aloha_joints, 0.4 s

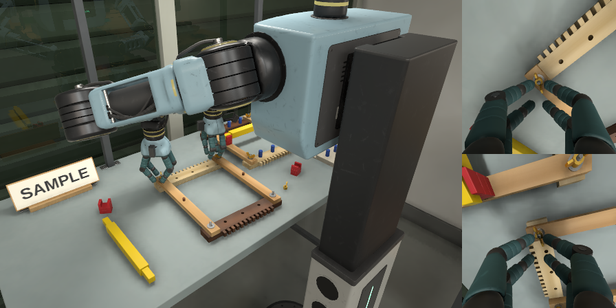R joints 44 13 -64 82 -136 93 73, 459 -30 60, 1 0 -100, -96 28 -1, 12, tips 19 -14 131, 19 14 131, -19 16 131, -19 -15 131. L joints 68 44 -95 97 -109 71 -78, 452 184 60, 0 -1 -100, -70 -71 1, 13, tips 18 15 131, 19 -14 131, -19 -14 131, -19 13 131. Torso joints 801. Base. Camera -341 589 641, 65 -57 -50, -66 -76 1
[1.184, 0.774, -1.664, 1.689, -1.900, 1.246, -1.366, 0.12, 0.018, 0.015, 0.131, 0.019, -0.014, 0.131, -0.019, -0.014, 0.131, -0.019, 0.013, 0.131, 0.769, 0.230, -1.109, 1.430, -2.379, 1.623, 1.268, 0.10, 0.019, -0.014, 0.131, 0.019, 0.014, 0.131, -0.019, 0.016, 0.131, -0.019, -0.015, 0.131, 0.801, 0.000, 0.000, 0.000]

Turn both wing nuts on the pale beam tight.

[1.138, 0.741, -1.588, 1.717, -1.943, 1.319, -0.246, 0.13, 0.018, 0.015, 0.131, 0.019, -0.015, 0.131, -0.019, -0.016, 0.131, -0.019, 0.015, 0.131, 0.888, 0.332, -1.293, 1.549, -2.219, 1.568, 0.304, 0.13, 0.019, -0.015, 0.131, 0.019, 0.016, 0.131, -0.019, 0.016, 0.131, -0.019, -0.015, 0.131, 0.801, 0.000, 0.000, 0.000]
